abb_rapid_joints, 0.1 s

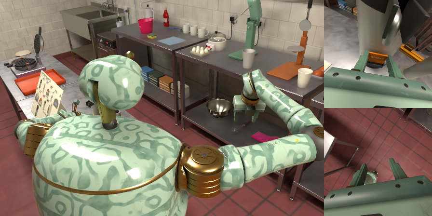R joints 97 64 -81 105 -125 100 -3, 515 -324 314, 32 9 -94, 24 -97 -1, 59. L joints 56 58 -70 56 -37 22 -81, 641 492 122, 84 -24 -48, -26 -96 2, 47. Torso joints 370. Base. Camera -417 -322 925, 80 30 -52, 31 -95 -6
T_ROB_R: MoveAbsJ [97.2,63.8,-80.8,105.2,-125.5,99.5,-2.8], vmax, fine, tool0;
T_ROB_R: g_MoveTo 59.5;
T_ROB_L: MoveAbsJ [56.2,58.4,-70.1,55.8,-36.8,22.3,-80.8], vmax, fine, tool0;
T_ROB_L: g_MoveTo 47.4;
Set_torso [369.6];
Set_base [0.0,0.0,0.0];

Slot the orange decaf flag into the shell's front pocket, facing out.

T_ROB_L: MoveAbsJ [55.4,57.6,-69.2,54.7,-36.6,22.6,-82.0], vmax, fine, tool0;
T_ROB_L: g_MoveTo 42.6;
